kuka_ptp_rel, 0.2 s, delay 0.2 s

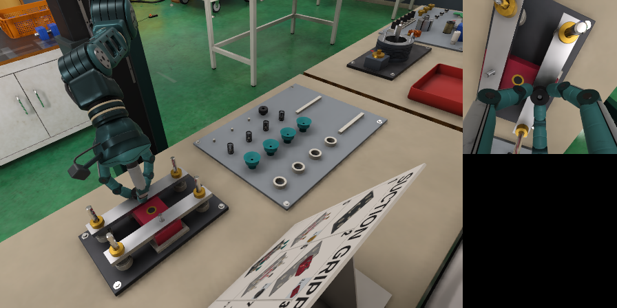R joints 41 13 85 22 -59 146, 447 -272 921, 7 -4 -100, -97 21 -7, 23, tips 0 -20 152, 17 10 152, -17 10 151. Torso joints 835. Base. Camera 869 -424 1350, -53 53 -66, 74 67 -6

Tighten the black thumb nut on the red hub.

PTP_REL {A1 -0.04, A2 -0.03, A3 0.06, A4 -0.05, A5 -0.01, A6 0.05}
GRIP(7.9)
SET_thumb({thumb_x 0.0, thumb_y -3.4, thumb_z 1.6})
SET_index({index_x 3.8, index_y 1.9, index_z 2.7})
SET_middle({middle_x -3.7, middle_y 1.4, middle_z 2.6})
